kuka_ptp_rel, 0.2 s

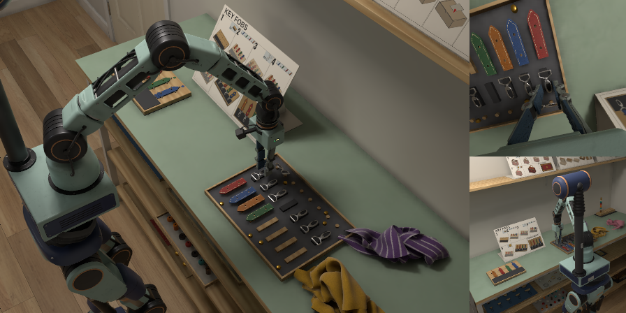R joints 20 46 4 91 -5 44 -15, 552 -156 893, -1 0 -100, -3 100 0, 26. Torso joints 405. Base. Camera -196 -1124 2211, 38 58 -72, 83 -55 0

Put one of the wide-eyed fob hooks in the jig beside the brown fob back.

PTP_REL {A1 -0.06, A2 0.67, A3 -0.05, A4 -0.22, A5 -0.03, A6 -0.45, A7 0.04}
